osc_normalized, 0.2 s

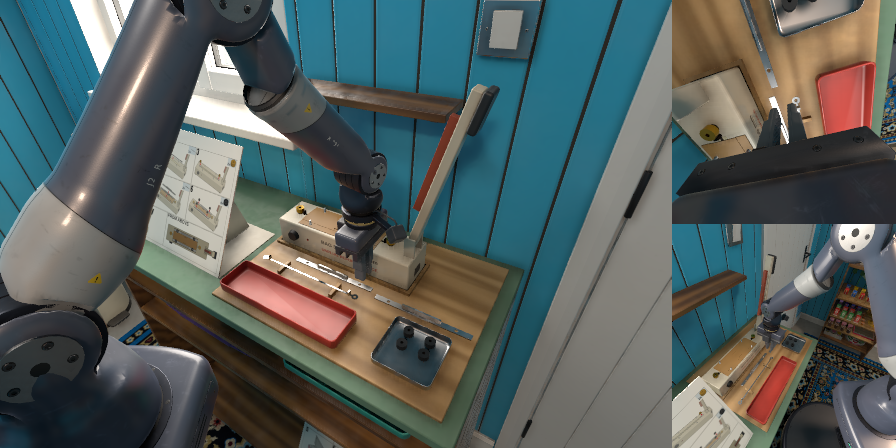R 386 -329 81, 0 0 -100, -84 55 0, 13. Base. Camera -168 -311 600, 81 4 -59, 1 -100 -6

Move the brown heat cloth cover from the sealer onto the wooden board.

[0.179, 0.150, 0.071, 0.000, 0.000, 0.000, 0.76, 0.000, 0.000, 0.000]
